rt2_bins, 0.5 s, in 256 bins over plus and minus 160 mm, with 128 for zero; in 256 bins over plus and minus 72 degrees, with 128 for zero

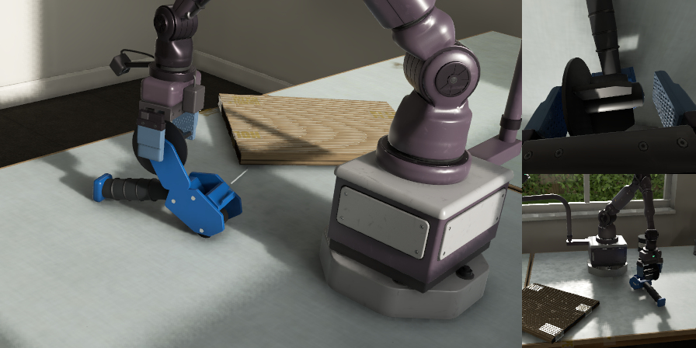R 346 150 871, 0 0 -100, 31 -95 0, 94. Camera -472 967 1346, 56 -72 -41, -76 -65 10

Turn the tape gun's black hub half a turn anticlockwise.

0 128 126 145 140 132 128 1
